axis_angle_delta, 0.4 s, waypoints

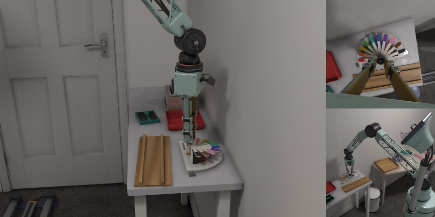R 900 225 90, 0 0 -100, -39 -92 0, 27. Base. Camera 723 -995 649, 6 93 -35, 100 -8 -2

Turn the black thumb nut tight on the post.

position: 0.0 0.0 0.0; rotation: 0.00 0.00 -1.00 37.5; gripper: 2.0
base: 0.0 0.0 0.0
